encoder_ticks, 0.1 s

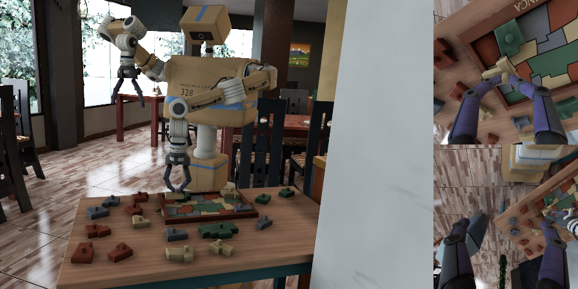R joints 131 25 -104 106 -84 35 79, 359 -198 1089, 0 0 -100, 0 100 0, 126, tips 0 -74 146, 0 74 147. L joints 84 -3 -109 59 -70 3 81, 431 85 795, 1 0 -100, -30 95 0, 8, tips 0 12 145, 0 -12 146. Torso joints 500. Base. Camera 1466 684 1261, -89 -38 -23, -41 91 5
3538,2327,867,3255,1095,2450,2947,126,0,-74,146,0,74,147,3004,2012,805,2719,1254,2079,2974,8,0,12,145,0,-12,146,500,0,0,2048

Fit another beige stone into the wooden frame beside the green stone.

3538,2328,867,3255,1095,2450,2947,126,0,-74,146,0,74,147,2997,2026,812,2736,1263,2061,2992,0,0,1,140,0,5,138,500,0,0,2048
